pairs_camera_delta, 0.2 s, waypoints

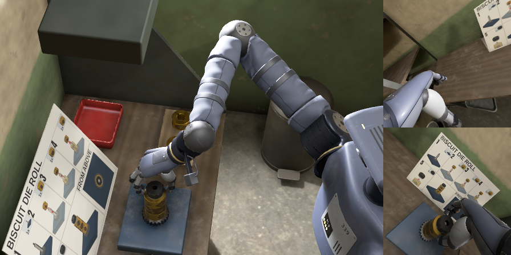R -92 153 1598, -3 62 78, -100 -1 -3, 53, tips 15 13 125, 23 81 125, 7 81 125, -10 41 66, -22 39 60. L 36 466 1224, -3 62 79, 97 -17 17, 96, tips 15 12 123, 21 -106 124, 4 -106 125, -13 -107 122, -28 -104 102. Base. Camera 1520, 3 -62 -79

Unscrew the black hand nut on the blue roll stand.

R: position x=-1 y=+0 z=-1 rotation rx=-0.3 ry=+16.6 rz=+21.4 grip=+1 thumb thumb_x=+0 thumb_y=+0 thumb_z=+0 index index_x=+0 index_y=+0 index_z=+0 middle middle_x=+0 middle_y=+0 middle_z=+0 ring ring_x=+0 ring_y=+0 ring_z=+0 little little_x=+1 little_y=+0 little_z=-1 | L: position x=+0 y=+0 z=+0 | base forward=+0 left=+0 turn_left=+0.0
